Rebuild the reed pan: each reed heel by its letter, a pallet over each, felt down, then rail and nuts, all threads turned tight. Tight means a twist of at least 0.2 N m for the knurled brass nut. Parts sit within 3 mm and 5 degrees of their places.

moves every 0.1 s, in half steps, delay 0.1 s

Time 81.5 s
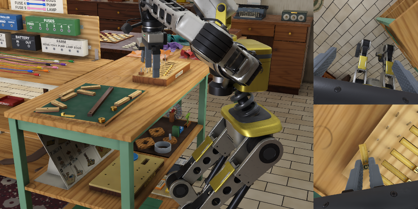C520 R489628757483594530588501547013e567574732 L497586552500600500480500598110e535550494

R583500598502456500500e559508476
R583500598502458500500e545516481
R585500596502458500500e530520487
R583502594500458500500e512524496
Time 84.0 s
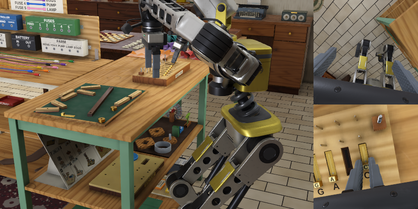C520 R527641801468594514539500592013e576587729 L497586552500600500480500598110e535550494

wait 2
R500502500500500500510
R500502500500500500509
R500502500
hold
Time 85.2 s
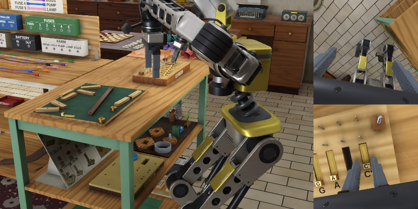C520 R527639800468594514539500592022e577586728 L497586552500600500480500598110e535550494

R500438486e512480498
R500440486
R502458492
R500476496
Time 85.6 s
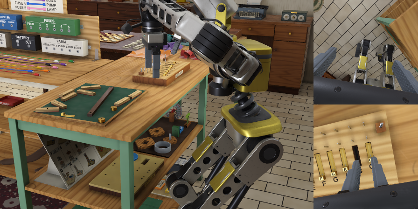C520 R527627798468594514539500592022e579581727 L497586552500600500480500598110e535550494

hold
hold
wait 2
B500500501
B500500508
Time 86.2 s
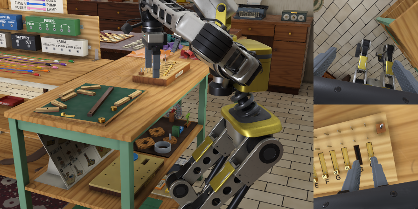C520 R527625797468594514539500592022e580580727 L497586552500600500480500598110e535550494

B500500520
R498500500 B500500535
L500500498 B500500549
R498500498 B500500560
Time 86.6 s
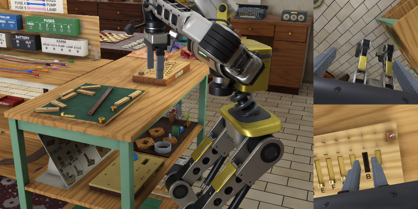C520 R513625794467594511532500595022e568580728 L502586547500600500473500596110e546550491

R498498498 B500500567
L502500500 B500500572
R498500500 B500500574
B500500572
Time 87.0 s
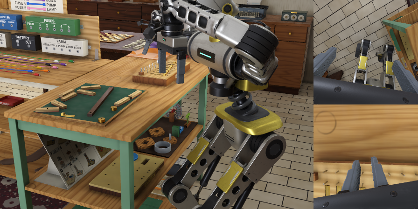C520 R476625778466594504512500599022e543580724 L516586534500600500454500589110e572551488

B500500567
B500500560
B500500550
R502500502 B500500538
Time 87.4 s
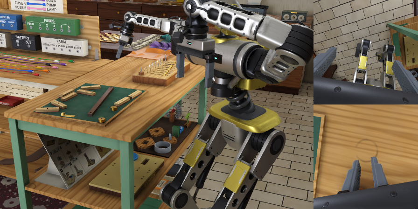C520 R445625756466594498493500600022e522580717 L531586525500600500437500578110e593551490

L498500500 B500500523
R502500502 B500500509
R504500504
R502500502
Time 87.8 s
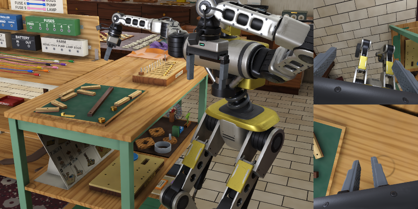C520 R437625749466594496487500599022e518580715 L536586522500600500433500574110e598550491

R500500500
hold
hold
R498500494500496500500
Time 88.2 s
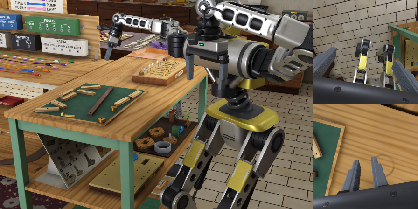C520 R437625749466594496487500599022e518580715 L536586523500600500433500574110e598550491

R495500482500490500500
R491500456500476498500
R486500428500458498500
R477500397502440496500
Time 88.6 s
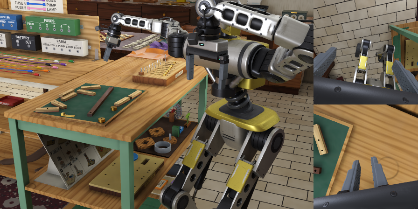C520 R436625743468594491474500597022e518580715 L536586523500600500433500574110e598550491

R472500375502426496500
R472500363502420496500e466510497
R472500363502418496500
R472500363502418498500
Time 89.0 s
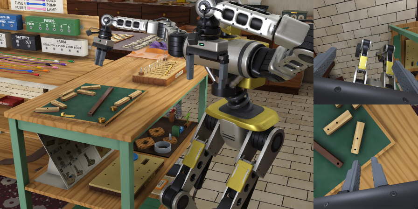C520 R430625716479595478428499569022e514581715 L536586523500600500433500574110e598550491

R474502363504418498503
R472500363504418498500e421502476
R472500365504418498504e411508469
R472500367504418500500
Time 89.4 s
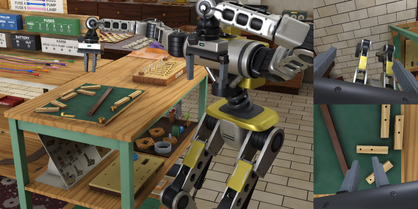C520 R423625683498596473400500506026e495581710 L536586523500600500433500574110e598551491

R472500367504418500500
R472502367504418500500
R468502369502418502500
R468508371502418504500
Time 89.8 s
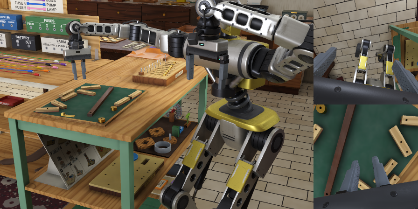C520 R418625657511597479411500454026e480581701 L536586523500600500433500574110e598550491

R468518371502418504500
R470534375502422504500
R473550385502428504500
R477556411502444504500
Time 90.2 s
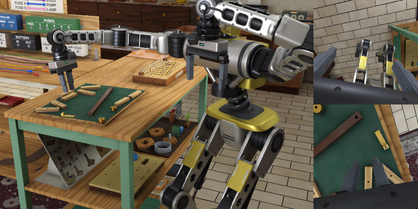C520 R411632627519598491458500409026e458584675 L536586523500600500433500574110e598550491

R482552439500460504500
R491536468500478502500e487502468
R496518488e496500486
R498504496e500502498
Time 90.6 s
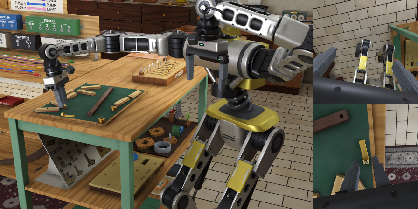C520 R409640619520598496477501403026e454586666 L536586523500600500433500574110e598551491

R500502500500500500500e502500502
hold
hold
hold
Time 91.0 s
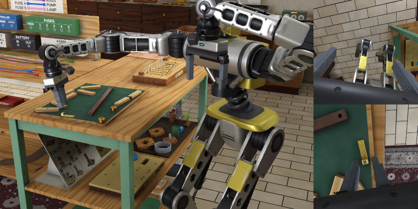C520 R409640619519598496477500403026e454586666 L536586523500600500433500574110e598550491

hold
R500502502
hold
R500504504
R500508506500502500500
R500518504
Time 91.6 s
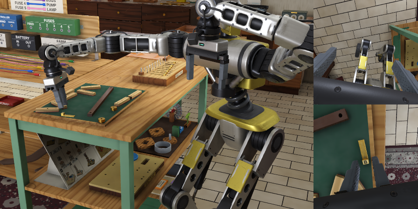C520 R409641619519598496477500403026e454586667 L536586523500600500433500574110e598550491

R500526502
R500532500
R500532500
R500522500
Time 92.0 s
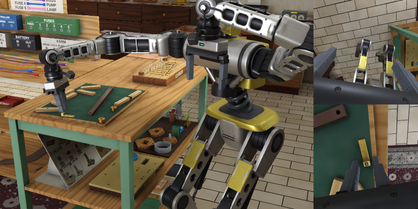C520 R409646620520598496476500403026e454588667 L536586523500600500433500574110e598550491

R500512500
hold
hold
R500500500500500500474
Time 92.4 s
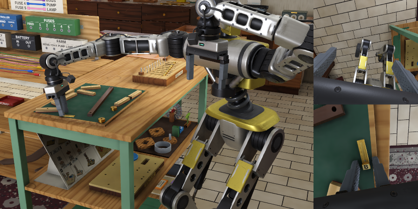C520 R409649620519598496476500403026e454589666 L536586523500600500433500574110e598550491

hold
hold
hold
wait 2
R500490500
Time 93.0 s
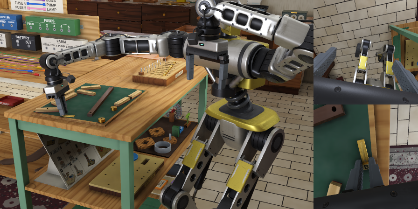C520 R409649620520598496476500403013e454589666 L536586523500600500433500574110e598550491

R500478500
R498450500
R500424502
R500408500
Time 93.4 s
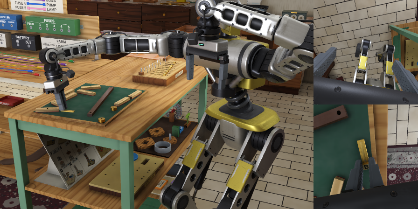C520 R408642620519598495476500403013e454587667 L536586523500600500433500574110e598550491

R500414500500500500500
R500440498
R500468500
R500488500
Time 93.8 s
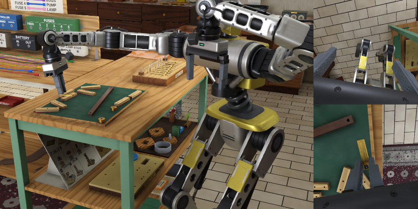C520 R409626620519598495476500403013e454583666 L536586523500600500433500574110e598550491

R500496500
hold
hold
B500500498
B500500489
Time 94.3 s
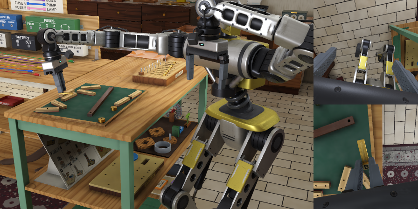C520 R409625620519598495476500403013e454582666 L536586523500600500433500574110e598550491

B500500473
R500500504 B500500459
L498500502 B500500455
B500500464
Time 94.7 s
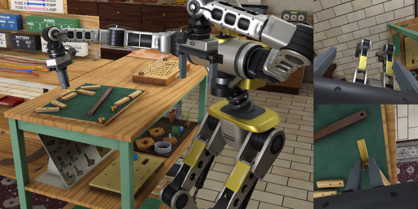C520 R411625637519598493466500406013e461582678 L527586527500600500441500581110e586550489

R500500498 B500500481
B496500487
B490500476
B483501457
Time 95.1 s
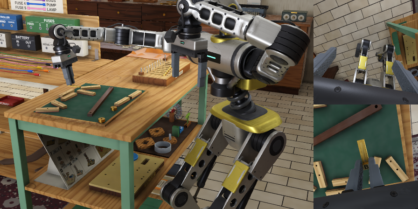C520 R414625648518598493460501408013e467582686 L523586530500600500446500584110e579550489

B479501445
R502500502 B478501443
B481501450
B487501465
